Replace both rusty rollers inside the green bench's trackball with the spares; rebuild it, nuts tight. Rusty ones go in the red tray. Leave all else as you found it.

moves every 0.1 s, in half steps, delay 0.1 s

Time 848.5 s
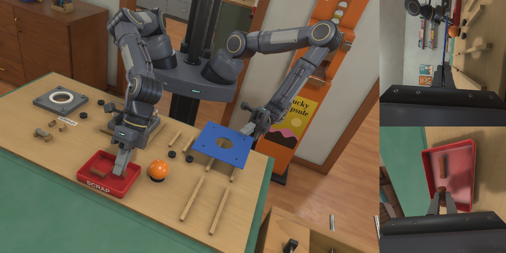C536 R477647385482588455533548581013e461582485 L565634431433500426500600500004e630564497

R498522504
R498510504500500500511
hold
hold
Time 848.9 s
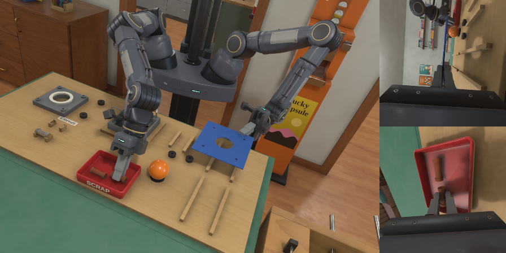C536 R477652385482588455533548581013e461584484 L565634431433500426500600500004e630564497

hold
R500498502
hold
hold
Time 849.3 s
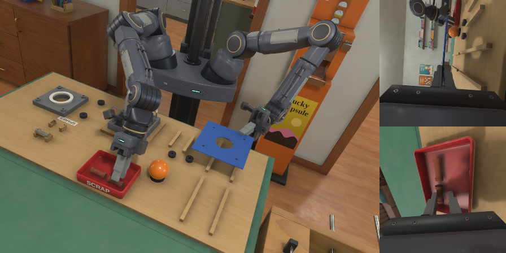C536 R477652385482588455533548581024e461584484 L565634431433500426500600500004e630564497

hold
hold
hold
R498498504
